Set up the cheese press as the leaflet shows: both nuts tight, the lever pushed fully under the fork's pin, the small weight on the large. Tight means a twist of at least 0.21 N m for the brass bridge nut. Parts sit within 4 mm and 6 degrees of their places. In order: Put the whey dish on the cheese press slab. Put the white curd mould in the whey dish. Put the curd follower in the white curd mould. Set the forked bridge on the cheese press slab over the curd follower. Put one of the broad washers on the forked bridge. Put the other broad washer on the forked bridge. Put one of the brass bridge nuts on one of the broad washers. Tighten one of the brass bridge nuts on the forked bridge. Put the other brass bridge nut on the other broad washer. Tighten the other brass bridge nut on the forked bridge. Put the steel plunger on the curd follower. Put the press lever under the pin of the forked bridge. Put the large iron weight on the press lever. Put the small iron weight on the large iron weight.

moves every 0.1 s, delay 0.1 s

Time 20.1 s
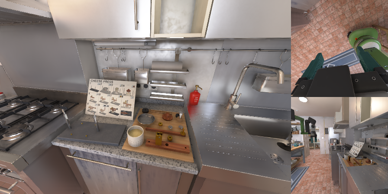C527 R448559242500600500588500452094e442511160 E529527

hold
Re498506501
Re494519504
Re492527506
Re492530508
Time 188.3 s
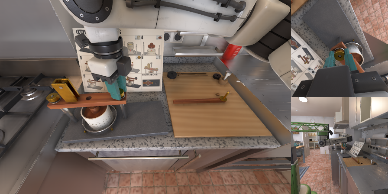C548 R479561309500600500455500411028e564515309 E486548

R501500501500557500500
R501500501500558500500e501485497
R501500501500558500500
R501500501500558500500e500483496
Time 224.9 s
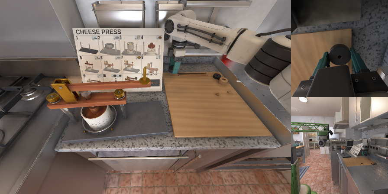C548 R539582385500600500489500599057e576526308 E486548

R499441498
R497443496
R494445488e499470496
R489449479e507471493
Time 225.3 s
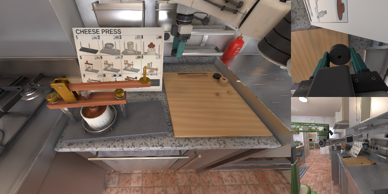C548 R538558384500600500489500599057e575513307 E486548

R483456470e513476491
R479465462e517480490
R476473456e518483490
R474480453e517487490
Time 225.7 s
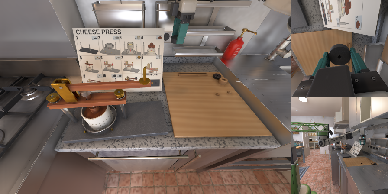C548 R531541370500600501489499599057e581504303 E486548

R472486451e515488490
R472487450499500501500
R472488450
R473488451
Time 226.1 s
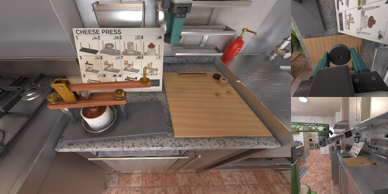C548 R520535350500600500489499599057e586499299 E486548

R472488450e501486494
R472489450e498484494
R472488450e495484495
R472490452e492486496
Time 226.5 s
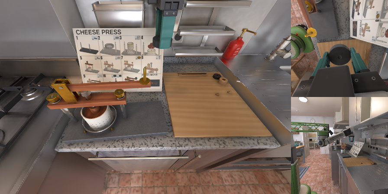C548 R509530329500600500489500599057e585493297 E486548

R475496458500500501500e492489498
R480505466e494495500
R488511478e497501502
R494515489e500506503
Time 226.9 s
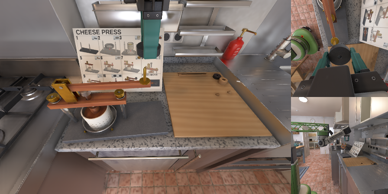C548 R500530313499600501489499599057e582490297 E486548

R498510496e501505502
R499503499e501502500
hold
hold
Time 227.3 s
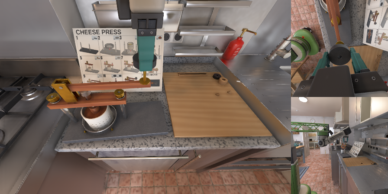C548 R499534311499600500489500599057e583491297 E486548

R500502500
R500507501499500501500
R500510501
R500512500
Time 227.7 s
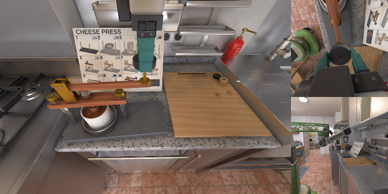C548 R499536312498600499489500599057e583493298 E486548

R500517499
R500522499
R500521500e502508503
R500515500
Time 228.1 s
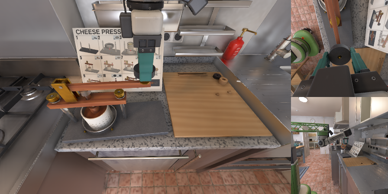C548 R499544312498600499489501599057e584498300 E486548

R501507500
R501502500
hold
hold
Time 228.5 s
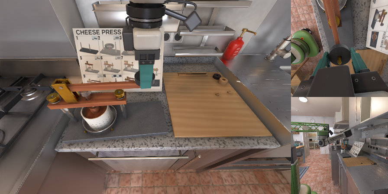C548 R499548312498600499489500599057e585499300 E486548

R500500499500500500513
hold
hold
R500499500
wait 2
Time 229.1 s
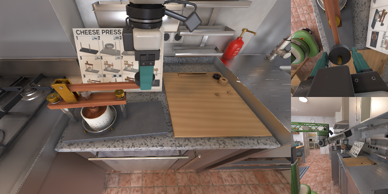C548 R499548312498600499489500599070e585499300 E486548

hold
hold
R501492500
R502483501500501500500
R508474502500503500500
